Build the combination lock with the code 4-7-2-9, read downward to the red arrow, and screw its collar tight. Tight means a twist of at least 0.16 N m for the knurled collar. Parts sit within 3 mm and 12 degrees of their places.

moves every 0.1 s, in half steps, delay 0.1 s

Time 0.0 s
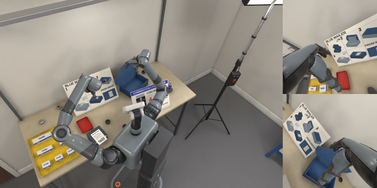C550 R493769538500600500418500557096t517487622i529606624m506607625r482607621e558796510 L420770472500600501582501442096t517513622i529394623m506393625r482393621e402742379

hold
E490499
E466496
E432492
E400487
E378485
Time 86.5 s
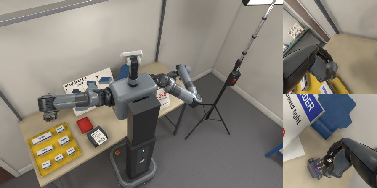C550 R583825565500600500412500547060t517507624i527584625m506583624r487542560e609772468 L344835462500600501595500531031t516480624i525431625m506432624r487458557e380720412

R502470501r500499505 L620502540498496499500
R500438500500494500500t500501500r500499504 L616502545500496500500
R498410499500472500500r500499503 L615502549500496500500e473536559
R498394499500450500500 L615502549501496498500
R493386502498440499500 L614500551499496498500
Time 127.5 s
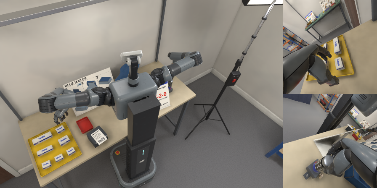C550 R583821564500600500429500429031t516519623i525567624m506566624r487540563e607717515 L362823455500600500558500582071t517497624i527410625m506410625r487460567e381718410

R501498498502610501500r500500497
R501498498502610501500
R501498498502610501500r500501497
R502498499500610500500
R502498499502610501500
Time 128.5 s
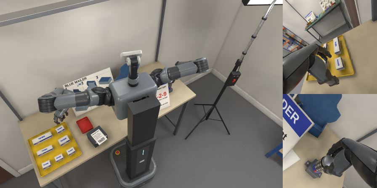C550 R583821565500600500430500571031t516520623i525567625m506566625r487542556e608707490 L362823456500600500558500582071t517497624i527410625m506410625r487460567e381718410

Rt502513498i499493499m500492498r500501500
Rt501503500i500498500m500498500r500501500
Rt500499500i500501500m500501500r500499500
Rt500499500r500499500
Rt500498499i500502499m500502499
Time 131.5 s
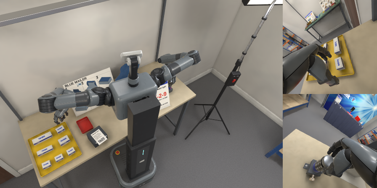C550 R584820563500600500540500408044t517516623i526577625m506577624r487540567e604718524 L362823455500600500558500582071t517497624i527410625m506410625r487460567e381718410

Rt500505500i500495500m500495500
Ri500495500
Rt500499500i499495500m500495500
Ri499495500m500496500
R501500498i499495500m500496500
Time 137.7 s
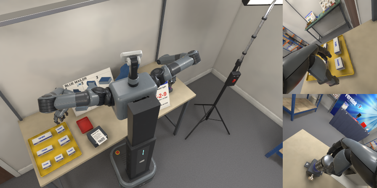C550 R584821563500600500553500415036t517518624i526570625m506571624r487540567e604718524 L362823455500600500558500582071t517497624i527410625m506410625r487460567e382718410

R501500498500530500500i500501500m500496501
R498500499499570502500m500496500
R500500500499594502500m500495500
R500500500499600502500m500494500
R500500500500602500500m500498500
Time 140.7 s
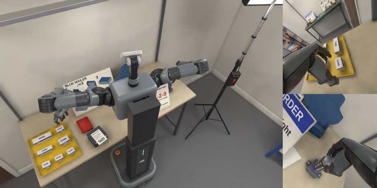C550 R583821564499600500426499568030t515521623i525567624m506567625r486543556e608708490 L362823455500600500558500582071t517497624i527410625m506410625r487460567e382718410

R501498498
hold
R501498498501504498500
R501498498501520498500
R501498498500536500500
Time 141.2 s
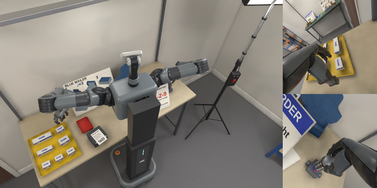C550 R583821564500600501431499572030t515521623i525567624m506567625r486543556e608707490 L362823456500600500558500582071t517497624i527410625m506410625r487460567e382718410

R500498500500544500500
R500498500500544500500
R500498500500528500500t508532490m500480491
hold
hold
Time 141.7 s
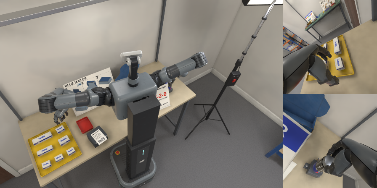C550 R583821564500600501453499588030t514521623i525566624m506567625r486543556e603699495 L362824456500600500558500582071t517497624i527410625m506410625r487460567e382718410

hold
hold
hold
R501496498t509533490
hold
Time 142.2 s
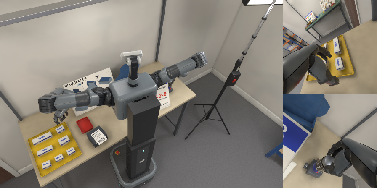C550 R583821564500600501452499588030t514521623i525566624m506567625r486543556e603699495 L362823456500600500558500582071t517497624i527410625m506410625r487460567e382718410

R501496496
hold
hold
R501494498498522499500
R501494498500540500500
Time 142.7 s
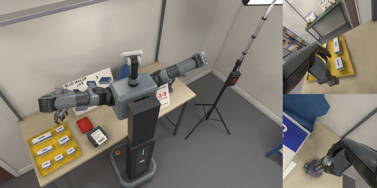C550 R583821564499600500457500590030t515521623i525567624m506567625r486543556e602697497 L362823456500600500558500582071t517497624i527410625m506410625r487460567e382718410

R501496498500546500500t510533490
R502496499500544500500e452464559
R504496499501530498500
Rt513534489i499488496
R499496498498504499500
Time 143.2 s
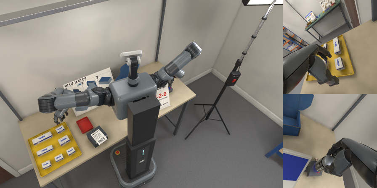C550 R584821565500600501484499599029t515520624i525566624m506565625r486543556e593691508 L362823456500600500558500582071t517497624i527410625m506410625r487460567e382718410

hold
hold
Rt508525494i499489497m500487494
Rt503509499i500496499m500495498
Rt500499500i500501500m500501500
Rt500499500m500501500
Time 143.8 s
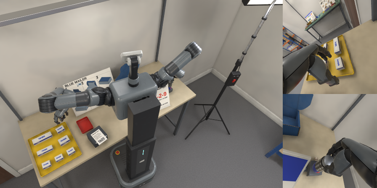C550 R584821565500600500485500599030t515520624i525567624m506566625r486543556e593691508 L362823456500600500558500582071t517497624i527410625m506410625r487460567e382718410

Rt501499500i500502500m500502500
Rt501499500i500502500m500502500
R499498498t501496500i501506500m500506500r500499502
Rt502495499i501508500m500510499r500498506
Rt502497500i501506500m500510499r500497506
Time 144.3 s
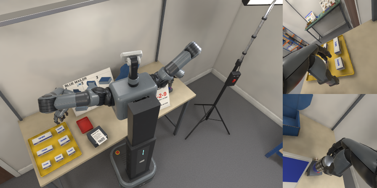C550 R583821564500600500485500599039t515516624i526572625m506571625r486543557e592690509 L362823455500600500558500582071t517497624i527410625m506410625r487460567e382718410

Rt501501500m500505500r500498507
R500500500500496500500m500500501r500499505
R502500501500480500500m500498500r500500504
R500498500500464500500
R501498498500456500500t500501500
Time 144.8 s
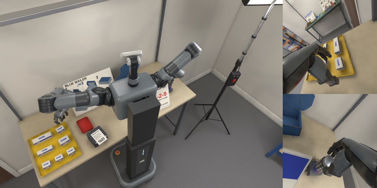C550 R583821564500600500475500597045t517516624i526577625m506577625r487540566e595692505 L362824455500600500558500582071t517497624i527410625m506410625r487460567e382718410

R501500498500466500500
R501502498500484500500
hold
hold
hold
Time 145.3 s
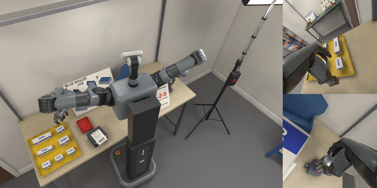C550 R583821564500600500457500590044t517516624i526577625m506577624r487540566e601696498 L362823455500600500558500582071t517497624i527410625m506410625r487460567e382718410

hold
Rt500503500i500497500m500497500
Rt500505500i500495500m500495500
Rt500505500
Rt500504500i500495500m500495500
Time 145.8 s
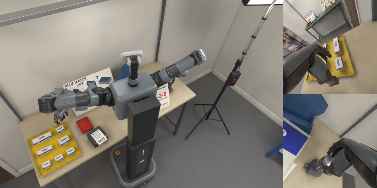C550 R583821564500600500457500590038t517519624i526573625m506573624r487540566e601696498 L362823455500600500558500582071t517497624i527410625m506410625r487460567e382718410

Rt500499500i500495500m500495500
Ri500495500m500495500
R500500500500504500500t501507499i500498499m500498499
R500500500500518500500t502521495i500493498m500493497r500500498
R500500500500534500500t503533490i499488496m500488495r500500497
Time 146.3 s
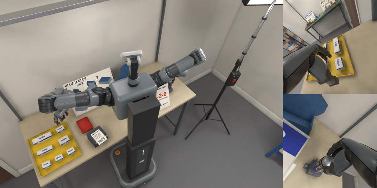C550 R583821564500600500459500591034t517520624i526569624m506570625r487540566e598694501 L362823455500600500558500582071t517497624i527410625m506410625r487460567e382718410

R499500502500542500500t504533489i499486496m500485494
R501498502500538500500t505533489i499485496m500484494r500500497
R502498501500524500500t508532489r500500497
hold
Rt511532489r500500497
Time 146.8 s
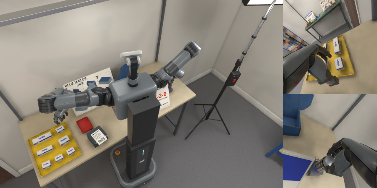C550 R583821564500600500486500599030t511523623i525568624m506570624r487540562e592690510 L362824455500600500558500582071t517497624i527410625m506410625r487460567e382718410

hold
R501496502498504499500
R503496503500516500500t511532490r500501498e475488524
R503496503501526498500e441478556
R499496502500530500500e414478578
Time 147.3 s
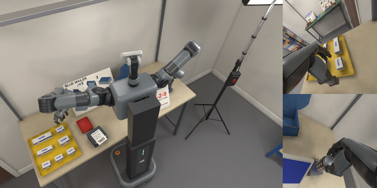C550 R584821564499600501493499600029t513523623i525568624m506568624r487541558e586688515 L362823455500600501558500582071t517497624i527410625m506410625r487460567e382718410

R499498502499524502500t512532489i499485496r500501499e428488563
R498498501
R498498499500506500500
hold
Rt515532489r500501499
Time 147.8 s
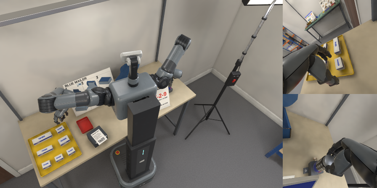C550 R584821564499600500505500600029t511523623i525568624m506568624r487542557e577687523 L362823455500600500558500582071t517497624i527410625m506410625r487460567e382718410

hold
Rt511523494i499489497m500490497
Rt503507499i500497499m500497499r500499501
Rt500499500i500501500m500501500r500499501
Rt500499500i500501500m500501500
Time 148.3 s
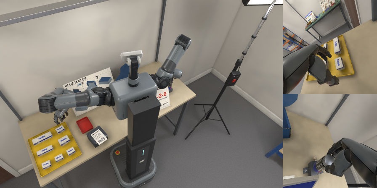C550 R584821564499600500505500600030t510522623i526569624m506569624r486543557e577687523 L362823455500600500558500582071t517497624i527410625m506410625r487460567e382718410

Rt501499500i500502500m500502500
Rt501499500i500502500m500502500
Rt503494500i501507500m500506500r500499502
Rt505494500m500507500r500499505
Rt506496500m500505500r500499505
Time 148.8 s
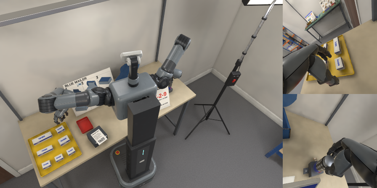C550 R584821564499600500506500600040t512517623i526574624m506574624r487542558e577687523 L362823455500600500558500582071t517497624i527410625m506410625r487460567e382718410

Rt504500500r500499506
R500500500500494500500r500499505
R498498501500466500500e538504467
R495498503501438498500e572512435
R496500501501434498500e579520427
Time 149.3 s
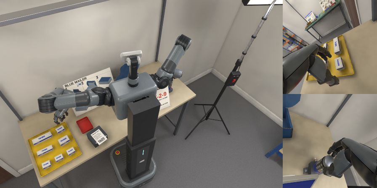C550 R583820565500600500490500599045t517516623i526577624m506577624r487540566e585688516 L362824455500600500558500582071t517497624i527410625m506410625r487460567e382718410

R501500498500448500500e565524437
R500500500500458500500t500501501
R498500501500462500500e531520469
R498500501500462500500
R498500499500460500500t500501500
